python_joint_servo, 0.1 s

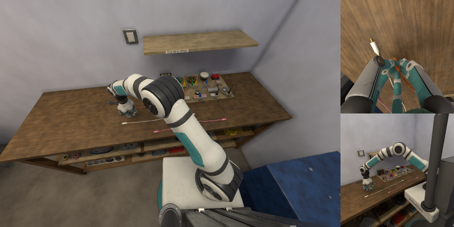R joints -47 43 79 -2 58 110, 497 460 46, 2 -2 -100, 46 -89 3, 13, tips 0 -15 145, 13 -2 150, 8 12 148, -8 11 147, -11 -3 149. Torso joints 587. Base. Camera 15 187 723, 58 -2 -81, -3 -100 0
arm.servo_j([-0.821, 0.758, 1.381, -0.033, 1.005, 1.927])
arm.gripper.move(0.013)
arm.move_thumb(0.000, -0.015, 0.145)
arm.move_index(0.013, -0.002, 0.150)
arm.move_middle(0.008, 0.012, 0.148)
arm.move_ring(-0.008, 0.011, 0.147)
arm.move_little(-0.011, -0.003, 0.149)
torso.move(0.587)
base.move(0.000, 0.000, 0.000)

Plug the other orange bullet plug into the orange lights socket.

arm.servo_j([-0.821, 0.749, 1.379, -0.033, 1.016, 1.927])
arm.gripper.move(0.000)
arm.move_thumb(0.000, -0.018, 0.147)
arm.move_index(0.007, -0.002, 0.147)
arm.move_middle(0.004, 0.006, 0.147)
arm.move_ring(-0.005, 0.007, 0.146)
arm.move_little(-0.007, -0.002, 0.147)
